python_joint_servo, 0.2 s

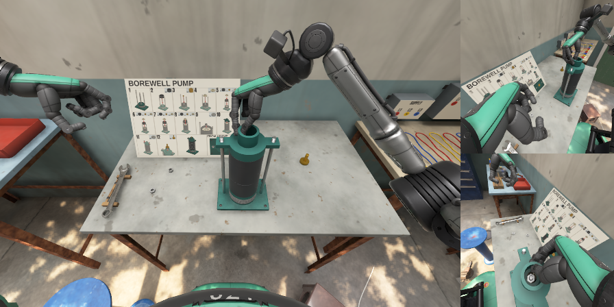R joints 57 29 -38 104 79 -92 18, 429 -25 278, -37 18 -91, 67 74 -12, 0, tips 15 40 123, 24 50 125, 6 54 124, -10 43 56, -22 42 51. L joints 27 76 -9 102 119 -80 -6, 407 294 310, -31 -45 -84, -82 58 0, 17, tips 17 -24 106, 17 -69 108, 6 -44 74, -10 -40 66, -22 -39 59. Torso joints 339. Base. Head 0 45. Camera 99 0 555, 68 0 -74, 0 -100 0
right.servo_j([0.988, 0.511, -0.668, 1.821, 1.373, -1.597, 0.323])
right.gripper.move(0.000)
right.move_thumb(0.015, 0.040, 0.123)
right.move_index(0.024, 0.050, 0.125)
right.move_middle(0.006, 0.054, 0.124)
right.move_ring(-0.010, 0.043, 0.056)
right.move_little(-0.022, 0.042, 0.051)
left.servo_j([0.473, 1.321, -0.152, 1.783, 2.082, -1.393, -0.105])
left.gripper.move(0.017)
left.move_thumb(0.017, -0.024, 0.106)
left.move_index(0.017, -0.069, 0.108)
left.move_middle(0.006, -0.044, 0.074)
left.move_ring(-0.010, -0.040, 0.066)
left.move_little(-0.022, -0.039, 0.059)
torso.move(0.339)
base.move(0.000, 0.000, 0.000)
head.move(0.002, 0.786)

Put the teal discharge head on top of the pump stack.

right.servo_j([0.986, 0.514, -0.668, 1.823, 1.374, -1.601, 0.322])
right.move_thumb(0.029, 0.090, 0.082)
right.move_index(0.014, 0.020, 0.106)
right.move_middle(0.004, 0.028, 0.105)
right.move_ring(-0.011, 0.042, 0.056)
right.move_little(-0.021, 0.042, 0.051)
left.servo_j([0.473, 1.321, -0.152, 1.783, 2.082, -1.392, -0.104])
left.gripper.move(0.018)
left.move_middle(0.006, -0.043, 0.074)
left.move_ring(-0.010, -0.041, 0.065)
head.move(0.001, 0.784)
